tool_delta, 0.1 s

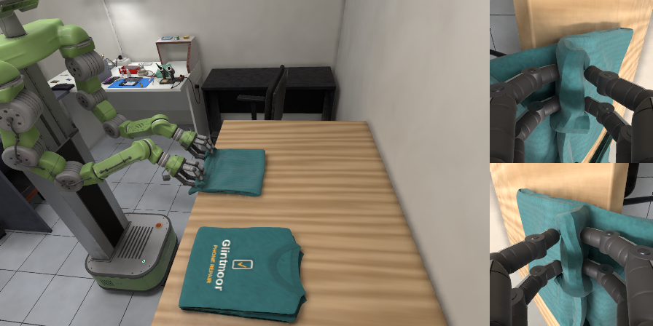R -243 766 828, 80 58 -11, -58 81 8, 19, tips 18 -18 146, 18 17 146, -18 16 146, -18 -16 146. L -220 767 1008, 80 58 -11, 58 -81 -8, 21, tips 18 19 146, 18 -18 146, -18 -18 146, -18 18 146. Base. Camera 809, -4 64 77, 100 7 0

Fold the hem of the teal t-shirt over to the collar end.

R500499502491500500501t500500500i500501500m500500500r500500500 L500501502509500500501t500499499i500500500m500500500r500500500 B500500500
